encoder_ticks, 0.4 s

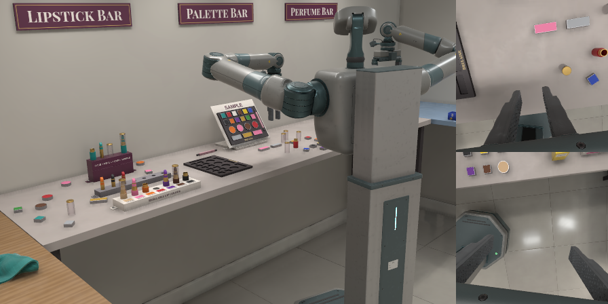R joints 161 80 -131 121 -65 110 -139, 381 -477 307, 0 0 -100, 0 -100 0, 128. L joints 105 22 -94 104 -76 89 97, 547 39 191, -1 1 -100, 26 -97 -1, 36. Torso joints 686. Base. Camera -1314 1193 622, 87 -42 -26, -45 -89 -3
3883,2955,560,3419,1308,3300,466,128,3240,2295,981,3236,1183,3059,3153,36,686,0,0,2048

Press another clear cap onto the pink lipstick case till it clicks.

3883,2954,561,3420,1309,3299,468,128,3178,2166,952,3111,1124,3015,3154,36,686,0,0,2048
